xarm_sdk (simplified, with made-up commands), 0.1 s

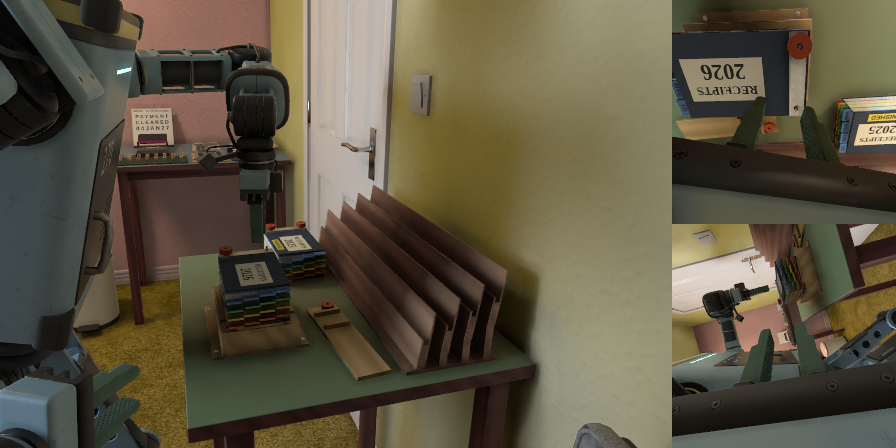R 141 -384 161, 44 88 -16, -7 -15 -99, 24. L 324 48 164, 0 0 -100, 23 97 0, 39. Base. Camera 224 -837 470, 25 92 -31, 96 -26 2
right.set_servo_cartesian([141.0, -383.8, 160.7, -99.5, 0.0, -26.6])
right.set_gripper_position(189)
left.set_servo_cartesian([323.7, 48.3, 164.2, -179.9, -0.1, 167.0])
left.set_gripper_position(304)
base.move(0.0, 0.0, 0.0)

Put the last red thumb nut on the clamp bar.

right.set_servo_cartesian([140.9, -383.9, 160.8, -99.4, -0.1, -26.5])
left.set_servo_cartesian([364.3, 37.7, 157.2, -179.9, -0.1, 191.5])
base.move(0.1, -0.1, 0.0)
